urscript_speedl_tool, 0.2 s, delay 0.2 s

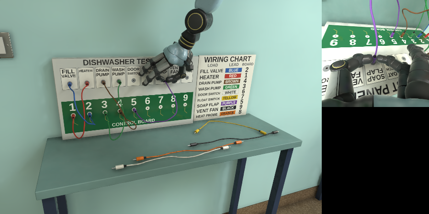R 20 214 923, -41 86 31, -85 -24 -46, 7, tips 0 -18 158, 30 95 176, 0 12 162, -30 94 176. Camera 450, 1 34 94, 100 -3 0

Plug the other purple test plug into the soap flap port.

speedl(in_tool([0.009, -0.003, 0.007, 0.03, -0.04, 0.02]), a=5)
rq_move(255)
set_thumb([0.000, 0.064, -0.034])
set_index([0.000, -0.040, 0.035])
set_middle([0.000, -0.096, -0.061])
set_ring([0.000, -0.049, 0.039])
